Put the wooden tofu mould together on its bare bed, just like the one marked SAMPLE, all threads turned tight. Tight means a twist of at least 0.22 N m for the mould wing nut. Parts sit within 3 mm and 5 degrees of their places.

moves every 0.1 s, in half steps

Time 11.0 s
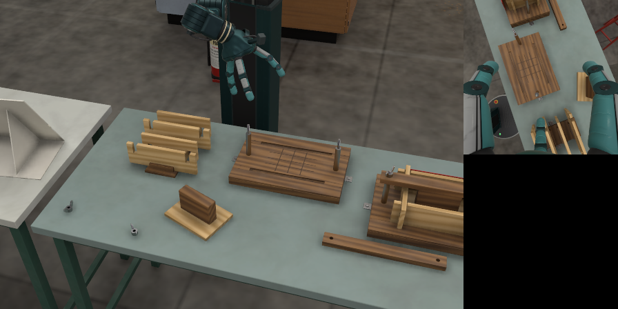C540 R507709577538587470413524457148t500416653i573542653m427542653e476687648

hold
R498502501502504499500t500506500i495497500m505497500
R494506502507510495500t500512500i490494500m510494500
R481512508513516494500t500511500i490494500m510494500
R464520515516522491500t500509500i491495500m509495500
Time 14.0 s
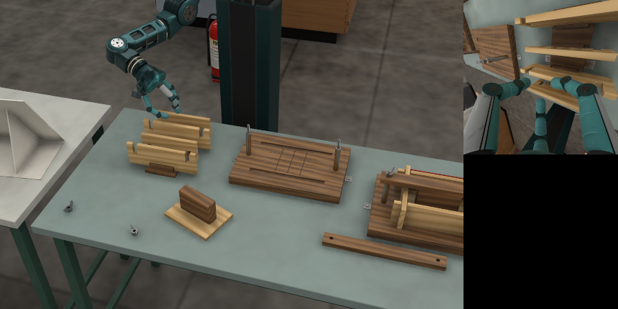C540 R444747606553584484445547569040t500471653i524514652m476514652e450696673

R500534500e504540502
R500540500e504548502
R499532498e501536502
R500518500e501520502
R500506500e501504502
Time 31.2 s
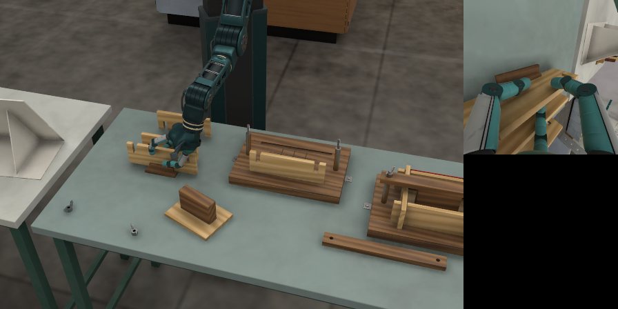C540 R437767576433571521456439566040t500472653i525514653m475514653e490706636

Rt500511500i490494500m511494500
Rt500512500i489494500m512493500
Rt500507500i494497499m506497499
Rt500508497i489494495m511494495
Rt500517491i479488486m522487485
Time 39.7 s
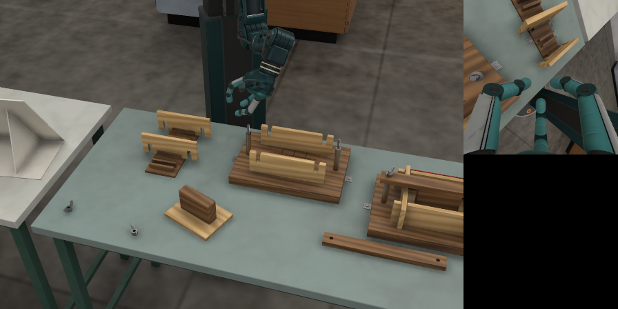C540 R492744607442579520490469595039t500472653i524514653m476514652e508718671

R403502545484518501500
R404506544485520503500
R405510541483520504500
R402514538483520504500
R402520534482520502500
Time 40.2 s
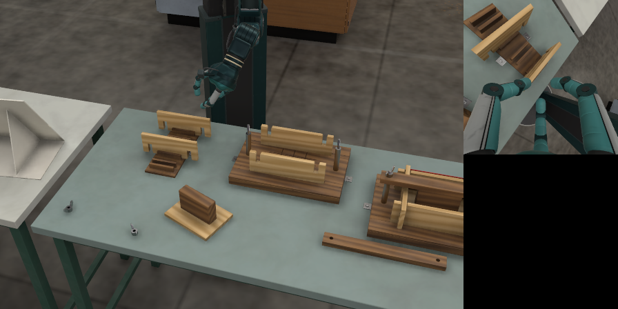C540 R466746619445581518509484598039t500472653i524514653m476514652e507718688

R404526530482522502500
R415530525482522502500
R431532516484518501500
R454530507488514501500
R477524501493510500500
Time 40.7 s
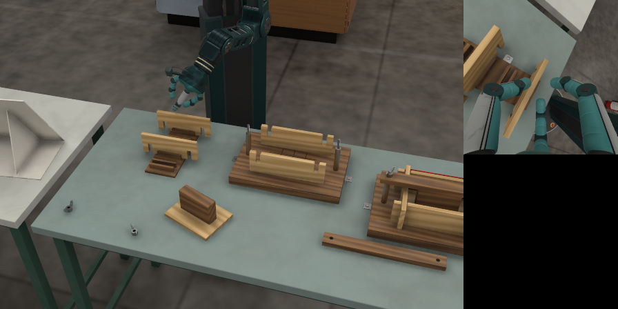C540 R447753624448584516525497597039t500472653i524514653m476514652e511718689

R492512498496504501500
R499504498
hold
hold
R500514500
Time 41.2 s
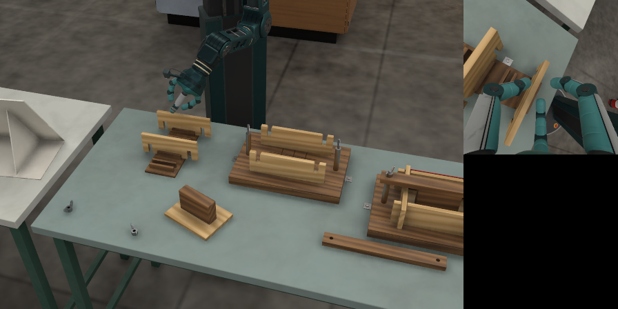C540 R445755624448584516528500596039t500472653i524514653m476514652e512718689

R500530500
R500544500500502500500
R500548500
R500538500
R501526502
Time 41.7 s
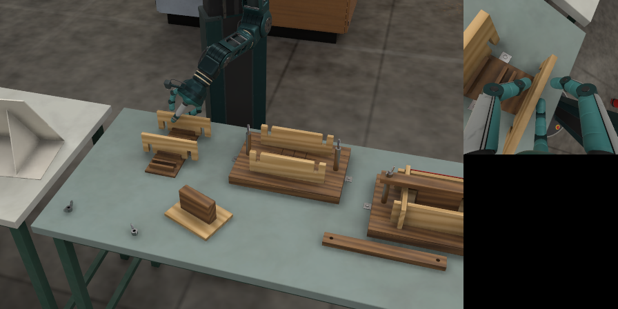C540 R445765624448584516529500596039t500472653i524514653m476514652e512717690

hold
R500504500
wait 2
Rt500503500i497499500m502499500
Rt500509500i493496500m507496500
Rt500513500i490494500m510494500
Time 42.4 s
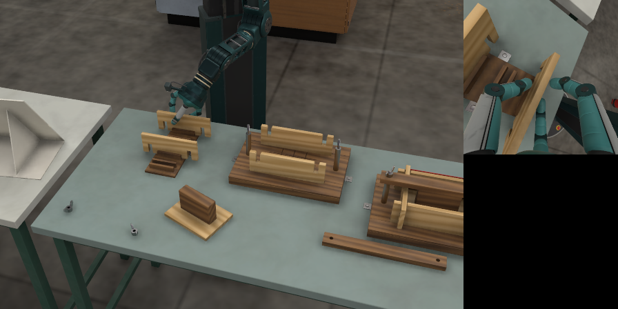C540 R445767624448584516529500596034t500476653i522513653m478513653e512717690

Rt500512500i489494500m510494500
Rt500506500i495497500m505497500
Rt500500499i495497499m500500499
Rt500512494i487493493m512493493
Rt500522488i477487484m523487485
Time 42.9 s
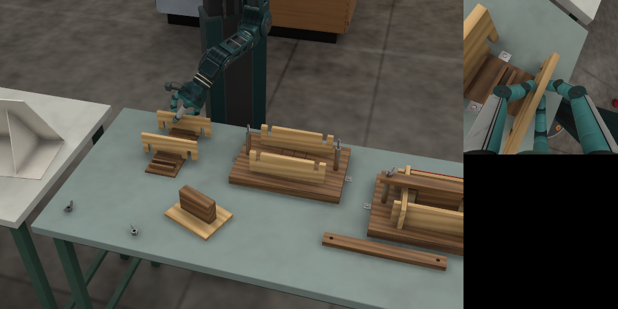C540 R445767624448584516529500596018t500483653i514508653m485509653e512717690

Rt500529483i471483477m529483478
Rt500531480i475485479m525485481
Rt500531481i479487483m521487483
Ri481487484m519487485
Ri481487485m519487485
R500496500i482486485m518486485
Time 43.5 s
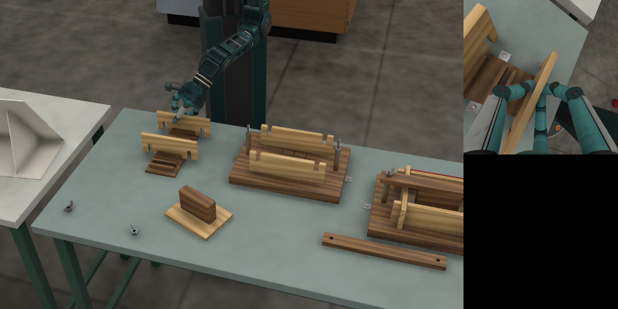C540 R445767624448584516529500596006t500482654i507504649m493504649e512717690

R500476500i482486485m518486485
R502454499500498500500i483486485m517485485
R510436490500484500500i484485486m516485486
R524428481502470499500i484485486m516485486
R538426471503464498500i485484486m515484486
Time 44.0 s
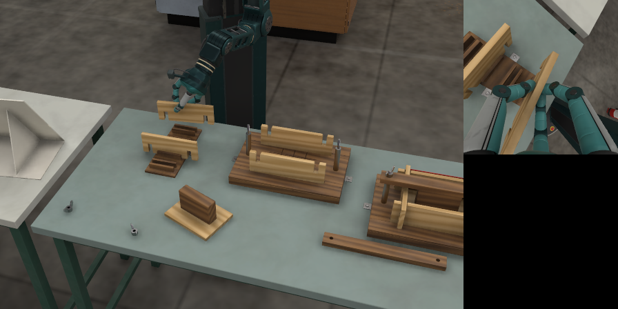C540 R448753622446584509515499599006t500482654i507504649m493504649e512717691

R550430460505462497500t500532480i485484486m515484486
R560436454505462497500i486484487m514484487
R566440452502462496500i486484487m514484487
R571444451502462496500i487484487m513483487
R572448453501462497500i487484488m513483488
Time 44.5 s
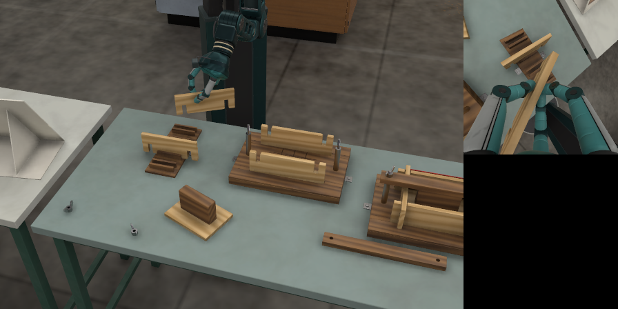C540 R464738610448585494483496598006t500482654i507504649m493504649e508718687

R573452454499462496500i488484488m513483488
R573458454499462496500t500533479i488483488m512483488
R570464457498462497500i489483488m512483488
R570470457498462497500i489483489m511483489
R568478458498462497500i490483489m510483489
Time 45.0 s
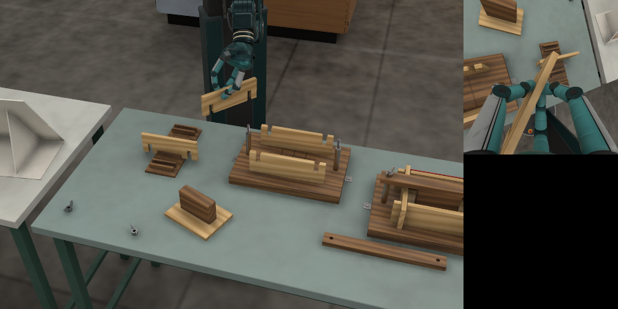C540 R485726597456586474446498584006t500482654i507504649m493504649e506718679

R565486460496462498500i491483490m510482489
R562496460496462498500i491483490m509482490
R558504458498462497500i492483490m509482489
R554514458498462497500t500533478i492483490m508482490
R549522459499462498500i493483491m508482490
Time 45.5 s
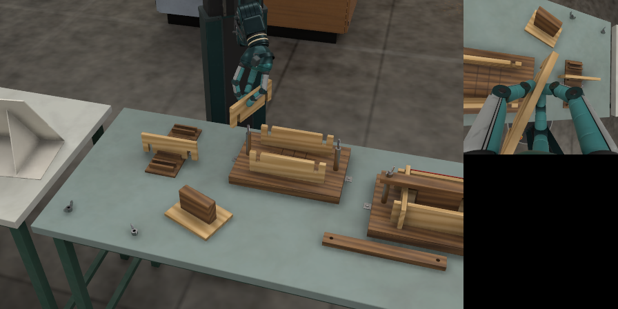C540 R501727586469585458420501561006t500482653i507504649m493504649e506718673

R545534459499462498500i493482491m508482490
R540542460496462498500t500535477i492482490m508481489
R529548468495466496500i492481490m509481489
R520548476495470496500t500535476i492481490m509481489
R511540488496478498500i492481490m508481489
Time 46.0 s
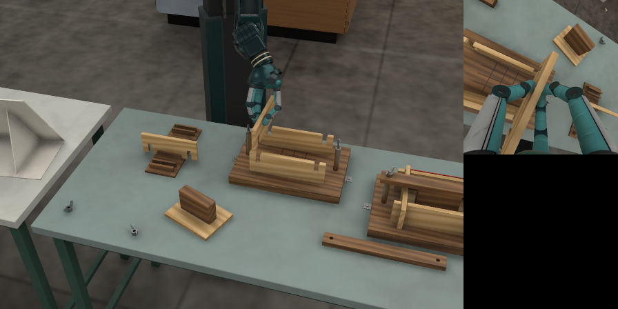C540 R510739577485584448406504533006t500482653i507504649m493504649e505718672

R504526495496486498500i492481490m508481489
R500514500i492481490m508481489
Ri493481490m508481490
Ri493481491m508481490
Ri493481491m508481490
R500500500i493481491m508481490
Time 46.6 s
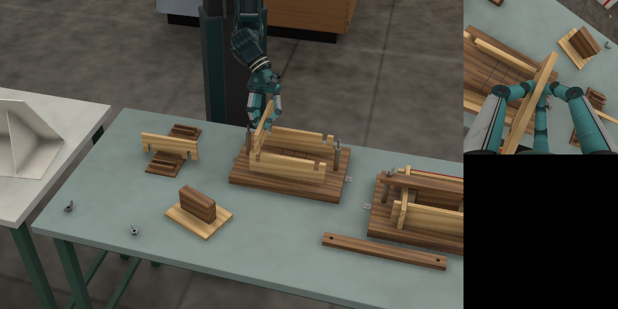C540 R510741576488584447404505529006t500482653i507504649m493504649e505718674

R502504499502500503500i493481491m508481490
R502508499503502505500i493481491m508481490
R502510499i493481491m508481490
R500512500i493481491m508481490
R500512500i493481491m508481490
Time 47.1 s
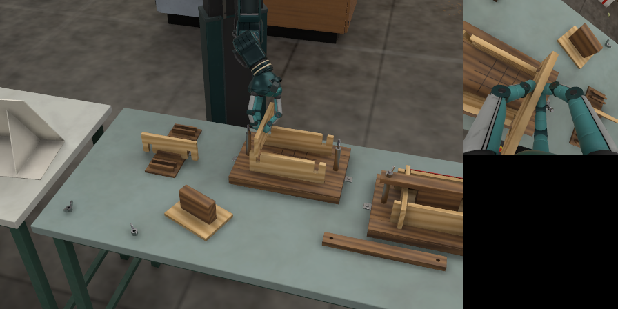C540 R511744576486584448405502530006t500482653i507504649m493504649e505718673

R500514500i493481491m508481490
R500522500i493481491m508481490
R501528502i493481491m508481490
R500530500i493481491m508481490
R500528500i493481491m508481490
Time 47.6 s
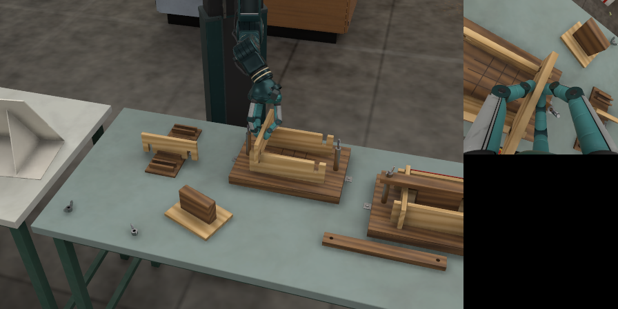C540 R511751576486584448405502530006t500482653i507504649m493504649e506718675

R500524500i493481491m508481490
R501518502i493481491m508481490
R501518502i493481491m508481490
R500522500i493481491m508481490
R500526500i493481491m508481490
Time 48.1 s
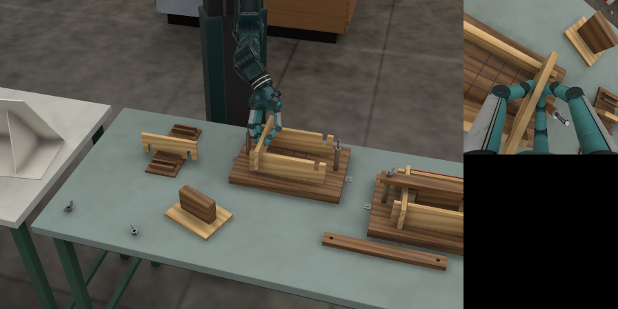C540 R511756576486584448405502530006t500482653i507504649m493504649e506718677

R500528500i493481491m508481490
R500524500i493481491m508481490
R500518500i493481491m508481490
R500510500i493481491m508481490
R500506500i493481491m508481490
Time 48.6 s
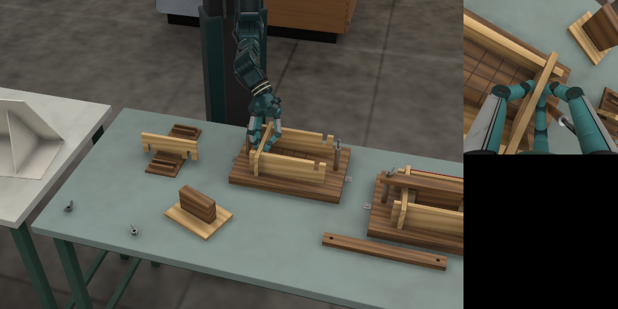C540 R511762576486584448405502530006t500482653i507504649m493504649e506718677

Ri493481491m508481490
Ri493481491m508481490
Ri493481491m508481490
Ri493481491m508481490
Rt500528483i492489493m509488493
Rt500510496i498495498m502495498
Rt500499500i501500500m499500500
Rt500499500i501501500m499501500
R500502500t500499500i502501500m498501500
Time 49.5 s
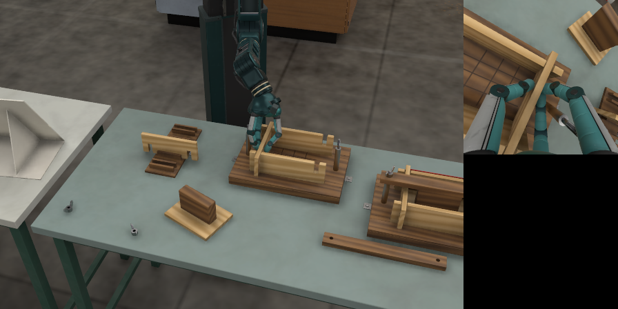C540 R511762576486584448405502530010t500479654i508505649m492505649e506718677

Rt500499499i502501500m498501500
Rt500496499i508504501m493504501
R500500500t500493499i513508502m487507502
Rt500495499i512507502m487507502
Rt500499500i508504502m492505502
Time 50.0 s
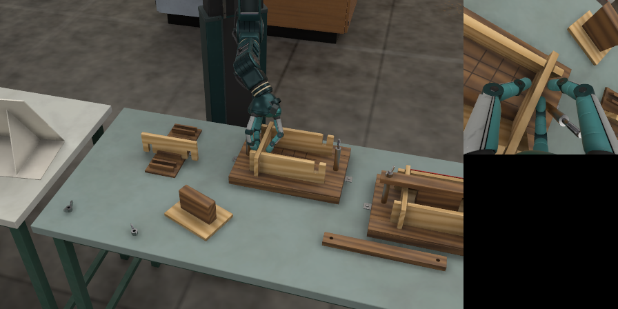C540 R511762576486584448405502530033t500473652i520512651m480512651e506718677

hold
hold
R500480500501500502500t500499500i502501501m498501501
R502462499503500505500
R504456495513504515500
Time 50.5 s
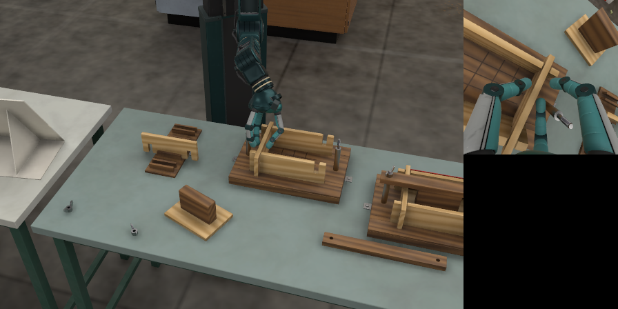C540 R511757576483585450405499530037t500473653i523513653m477514652e506718676

R504456492520508525500i501501500
R501446484521514527500
R494436480521520524500
R470434482519528514500
R442440486515534507500
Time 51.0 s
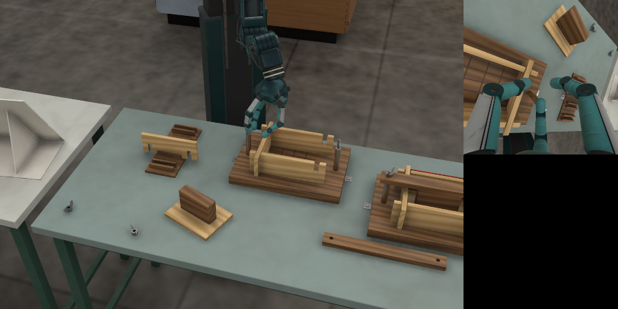C540 R506742573460587471414475544038t500473653i524514653m476514653e508716658

R412466500511532502500
R396490515509526499500
R392508526508520497500
R394516529507518500500
R395524531508516502500
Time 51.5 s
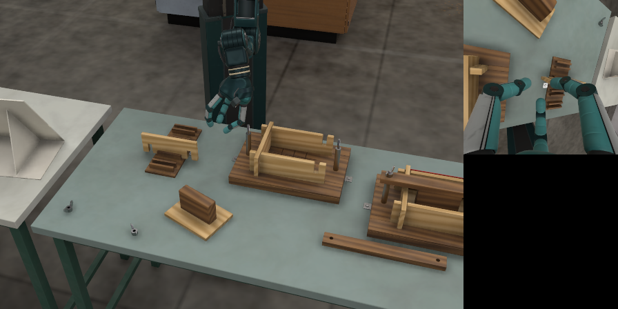C540 R478741578456589487425471560038t500473653i524514653m476514653e502715654

R398526532509514503500
R399528533511514505500
R397526534512516506500
R396526533513516508500
R398528532513516508500
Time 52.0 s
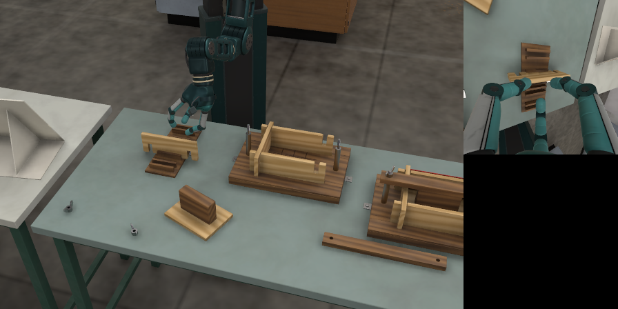C540 R451749587451587503436462566038t500473653i524514653m476514653e495714654

R408530529513516508500
R422528524511516509500
R446526517509512506500
R470522509505508504500
R488512504
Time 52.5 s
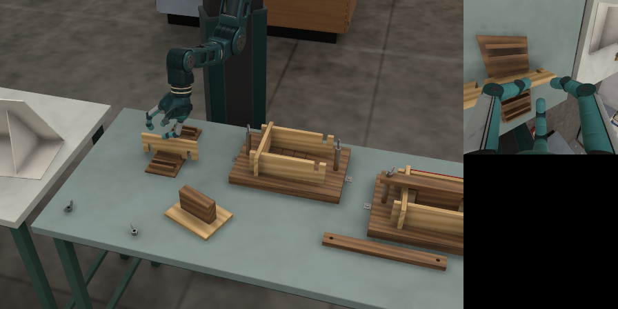C540 R435756593448584516445453569038t500473653i524514653m476514653e489712651

hold
hold
R502500499500500500500
hold
R500502500
R500514500
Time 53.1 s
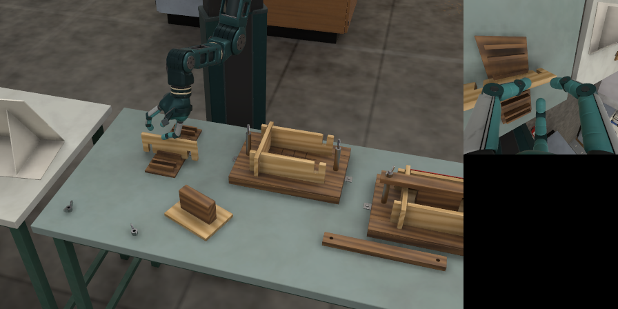C540 R435756592448584516445453569038t500473653i524514653m476514653e489712651

R501528502
R501542502
R501548502
R500540500
R500524500
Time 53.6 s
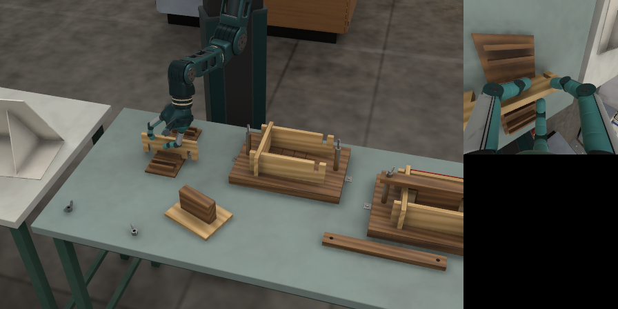C540 R435766593448584516446453569038t500473653i524514653m476514653e489712652

R500510500
R500504500
hold
hold
Rt500503500i497499500m503498500
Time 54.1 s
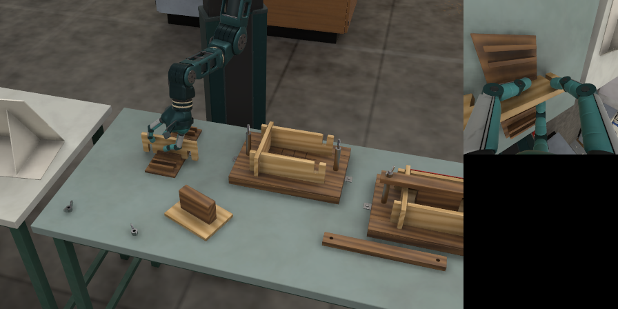C540 R435767593448584516445453569038t500473653i524514653m476514653e490713652

Rt500509500i493496500m507496500
Rt500512500i489494500m511494500
Rt500512500i489494500m511494500
Rt500507497i491495496m509495496
Rt500515492i481489488m520489488
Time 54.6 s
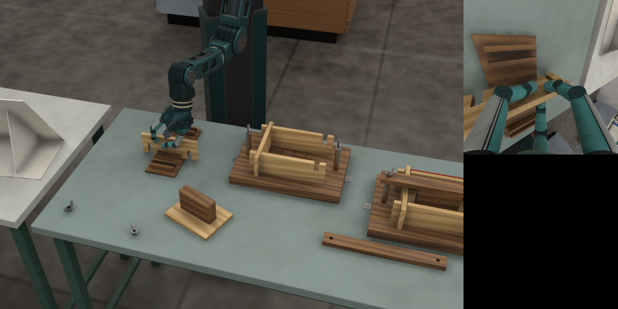C540 R435767593448584516445453569014t500485652i512507652m485509653e490712652

Rt500522485i473484478m530483476
Rt500521486i474485479m531482475
Rt500517489m533481474
hold
hold
R500476500
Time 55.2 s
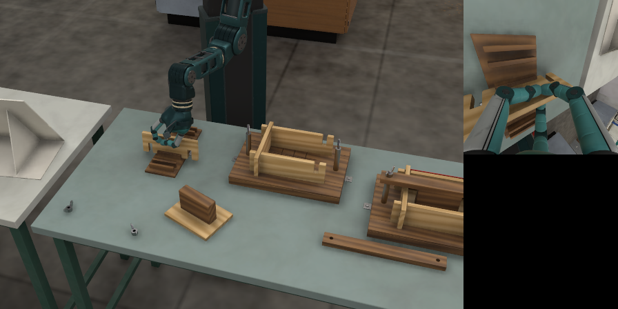C540 R435767593448584516446453569005t500494647i507504648m484509653e490713652

R504454499500496500500
R519436499499484498500
R539428500498472497500
R558426499496466498500
R575430497493466497500
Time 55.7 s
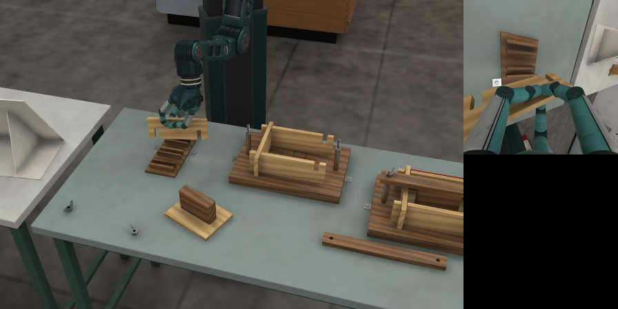C540 R444749592447585503431456558005t500494647i506504648m484509653e492714655

R586438494492468498500
R591444491490468500500
R594450489490468500500
R595454486490470500500
R596460485490472500500
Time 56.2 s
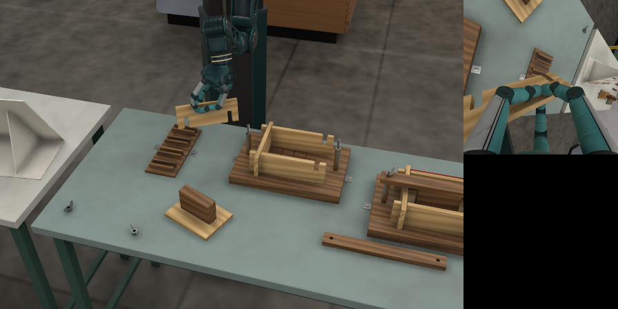C540 R466736589449584481418460542005t500494647i506504648m484509653e499716660

R598464481491470501500
R600470480492470503500
R599474478493472505500
R599478475493472505500
R600480472495470506500
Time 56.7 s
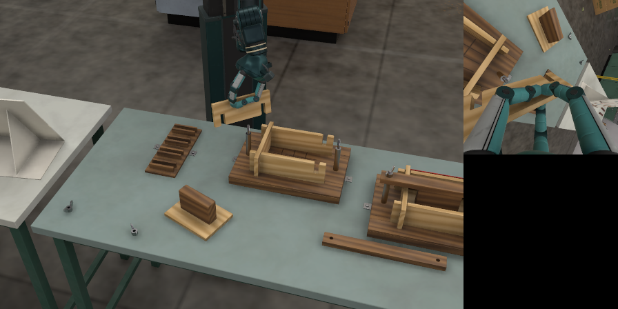C540 R496727582454580461411459519005t500494647i506504648m484509653e505716659

R601486470497470507500
R601492470500470507500
R599496468503468508500
R599500468505468507500
R598508466507468507500
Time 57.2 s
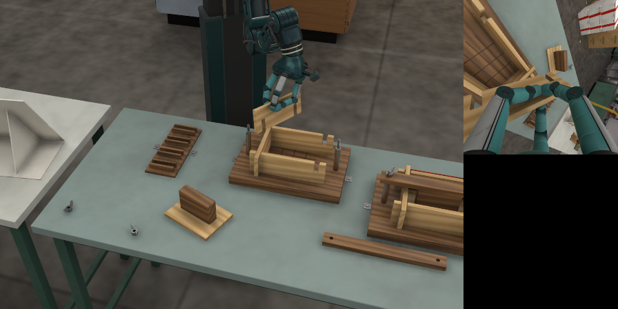C540 R520726574460577451412452496005t500494647i506504648m484509653e513714652

R598514466508466509500
R594518467511466509500
R589524468515466507500
R581530469516468506500
R571534473516468506500
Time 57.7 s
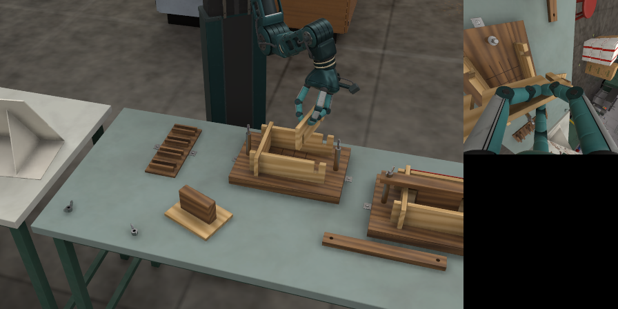C540 R545732566469580449422448465005t500494647i506504648m484509653e524708641

R556538479513470505500
R541540486511474502500
R524534493508482502500
R512524496504488502500
R504512499502492499500
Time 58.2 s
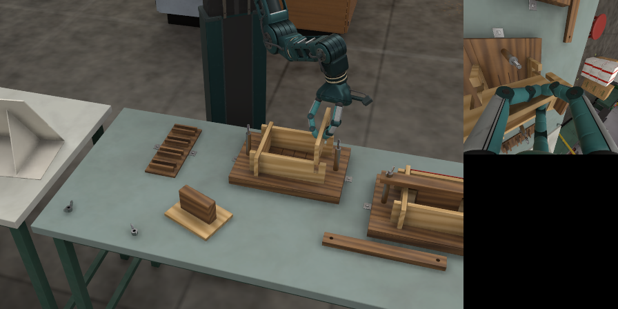C540 R556742562476584451434449445005t500494647i506504648m484509653e528704636

R500504500
hold
hold
R500504500499502503500
R502510499499502506500
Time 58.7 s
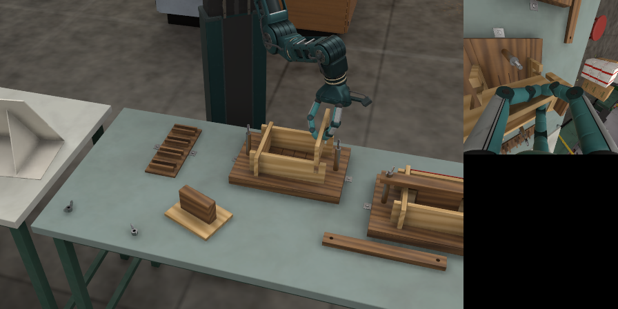C540 R555743562476584451434449445005t500494647i506504648m484509653e528704637

R502510499
R500510500
R500512500
R500514500
R500522500
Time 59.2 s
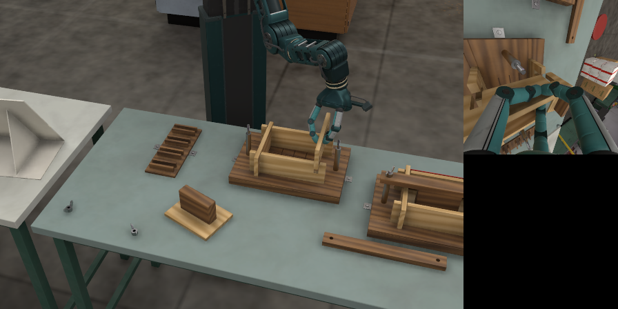C540 R556746562475583451435448445005t500494647i506504648m484509653e528704637

R498528501
R498530501
R500530500
R500524500
R500518500
